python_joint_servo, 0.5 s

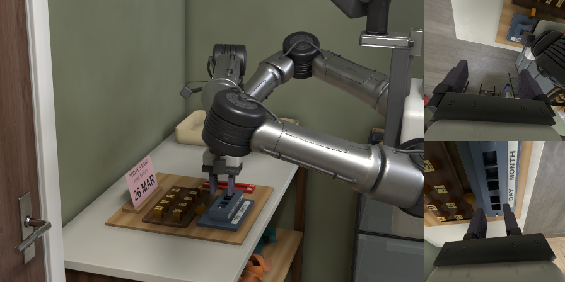R joints 110 26 -124 100 -74 63 -28, 522 -119 100, -1 1 -100, -100 -5 1, 34. L joints 107 17 -87 95 107 -97 79, 479 3 297, 0 0 -100, 0 -100 0, 94. Torso joints 292. Camera 91 1529 815, 25 -91 -32, -96 -27 1
right.servo_j([1.918, 0.455, -2.163, 1.749, -1.299, 1.102, -0.483])
right.gripper.move(0.034)
left.servo_j([1.876, 0.296, -1.512, 1.653, 1.876, -1.690, 1.384])
left.gripper.move(0.094)
torso.move(0.292)

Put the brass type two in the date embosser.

right.servo_j([1.807, 0.468, -2.035, 1.568, -1.214, 1.236, -1.234])
right.gripper.move(0.030)
